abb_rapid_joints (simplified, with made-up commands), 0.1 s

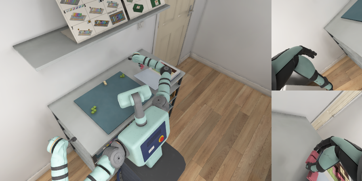R joints 89 86 -69 77 90 -111 126, 594 -571 81, 2 -14 -99, 21 -97 14, 40, tips 13 12 104, 18 65 105, 3 65 105. L joints -28 84 89 128 138 -117 74, 338 418 197, 0 0 -100, -100 -10 0, 81, tips 13 10 103, 18 -89 104, 3 -90 105. Torso joints 135. Base. Camera -234 442 1134, 44 -51 -74, -73 -68 3
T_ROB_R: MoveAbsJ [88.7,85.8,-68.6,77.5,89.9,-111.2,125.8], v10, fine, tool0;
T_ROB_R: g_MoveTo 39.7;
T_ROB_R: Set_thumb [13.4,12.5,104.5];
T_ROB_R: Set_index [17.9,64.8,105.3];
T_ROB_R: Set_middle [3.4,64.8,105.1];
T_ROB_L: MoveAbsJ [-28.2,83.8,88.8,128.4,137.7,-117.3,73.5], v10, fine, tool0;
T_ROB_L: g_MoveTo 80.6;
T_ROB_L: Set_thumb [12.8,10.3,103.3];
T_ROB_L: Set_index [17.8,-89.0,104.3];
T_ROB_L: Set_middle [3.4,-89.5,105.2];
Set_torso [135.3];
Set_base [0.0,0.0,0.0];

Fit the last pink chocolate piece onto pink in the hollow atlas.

T_ROB_R: MoveAbsJ [87.6,84.7,-68.5,67.8,87.1,-108.9,122.5], v400, fine, tool0;
T_ROB_R: g_MoveTo 25.1;
T_ROB_R: Set_thumb [12.9,17.5,103.7];
T_ROB_R: Set_index [17.8,62.1,105.1];
T_ROB_R: Set_middle [3.4,62.4,104.5];
